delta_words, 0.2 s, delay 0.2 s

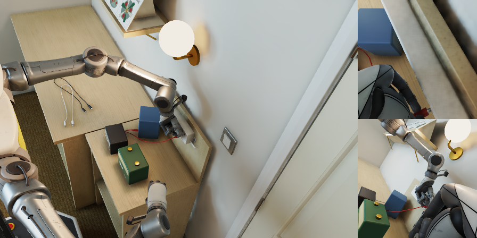R 40 1140 669, -5 87 50, 8 -49 87, 0, tips 23 48 87, 19 51 134, 6 47 80, -11 43 72. L 146 1180 993, 52 69 -50, 34 -71 -62, 0, tips 18 -40 122, 19 -61 123, 7 -49 68, -11 -46 60. Base. Camera 2153, 9 73 68, 99 -13 0

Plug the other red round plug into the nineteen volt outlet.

R right 0t500499500i500501501m500500500r500500500 L right 3 up 1 away 2 tipaway 0 open 1t501483492i503517490m500500500r500500500 B500500500
